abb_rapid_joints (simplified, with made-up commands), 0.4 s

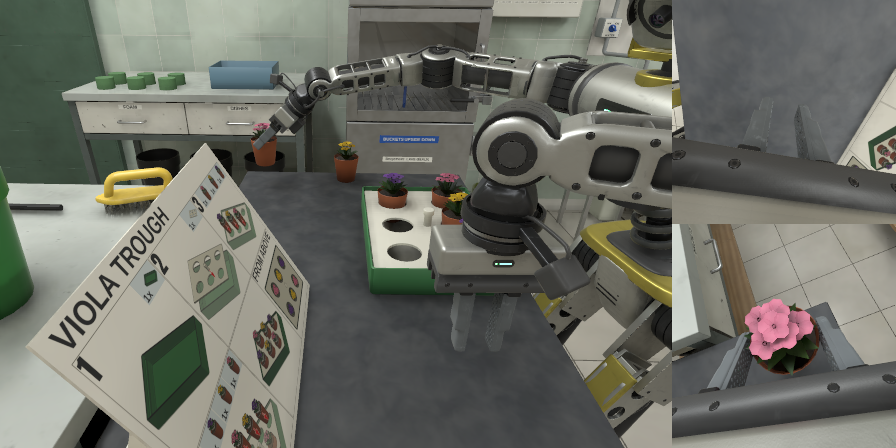R joints 96 42 -110 45 -96 40 29, 708 -471 124, 67 -22 -71, -31 -95 0, 66. L joints 114 57 -110 92 -77 90 -64, 469 320 151, 0 0 -100, 99 -12 0, 25. Torso joints 389. Base. Camera 658 640 466, -11 -87 -47, -99 12 1
T_ROB_R: MoveAbsJ [95.6,42.3,-110.2,44.6,-95.8,39.8,29.4], v10, fine, tool0;
T_ROB_R: g_MoveTo 66.5;
T_ROB_L: MoveAbsJ [113.6,56.6,-110.2,92.0,-77.3,89.7,-64.0], v10, fine, tool0;
T_ROB_L: g_MoveTo 25.1;
Set_torso [388.9];
Set_base [0.0,0.0,0.0];

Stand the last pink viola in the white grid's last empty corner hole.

T_ROB_R: MoveAbsJ [105.4,52.3,-114.1,72.2,-101.1,41.5,34.1], v300, fine, tool0;
T_ROB_R: g_MoveTo 63.9;
Set_base [0.1,0.1,0.0];
